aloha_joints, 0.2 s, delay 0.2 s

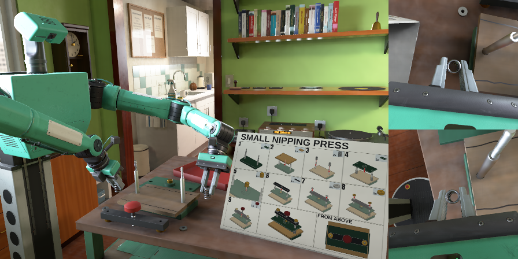R joints 101 29 -124 127 -107 27 12, 404 16 70, -2 57 -82, 100 3 0, 22. L joints 74 31 -80 70 -74 66 -58, 718 108 69, 1 -58 -82, -100 -2 1, 22. Torso joints 683. Base. Camera 1169 -757 483, -49 85 -21, 87 49 -3
[1.292, 0.546, -1.401, 1.228, -1.289, 1.145, -1.009, 0.20, 1.768, 0.498, -2.162, 2.210, -1.873, 0.467, 0.209, 0.20, 0.683, 0.000, 0.000, 0.000]

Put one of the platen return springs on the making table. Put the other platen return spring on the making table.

[1.242, 0.523, -1.408, 1.166, -1.297, 1.109, -1.071, 0.16, 1.665, 0.499, -2.180, 2.182, -2.025, 0.468, 0.266, 0.16, 0.682, 0.000, 0.000, 0.000]
